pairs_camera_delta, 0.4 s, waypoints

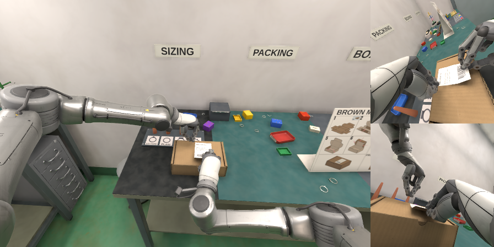R 84 142 696, 4 -4 100, 34 -94 -5, 0, tips 17 41 134, 26 53 135, 7 56 135, -11 46 60. L 29 67 762, 13 76 64, -92 33 -21, 0, tips 18 -43 132, 26 -53 135, 7 -54 135, -11 -45 65. Base. Head 9 37. Camera 1447, 0 -80 -60

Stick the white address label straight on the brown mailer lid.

R: position x=+1 y=+1 z=-1 rotation rx=+0.0 ry=-1.1 rz=-0.9 thumb thumb_x=-3 thumb_y=+12 thumb_z=-4 index index_x=-1 index_y=-2 index_z=-1 middle middle_x=-1 middle_y=-6 middle_z=-3 ring ring_x=+0 ring_y=+0 ring_z=+0 | L: position x=+52 y=+26 z=+9 rotation rx=+0.2 ry=+0.0 rz=+0.0 thumb thumb_x=+0 thumb_y=-2 thumb_z=+0 index index_x=+1 index_y=-2 index_z=+0 middle middle_x=+0 middle_y=+0 middle_z=+0 ring ring_x=+0 ring_y=+0 ring_z=-1 | base forward=+0 left=+0 turn_left=+0.0 | head pan=-0.1 tilt=+0.0
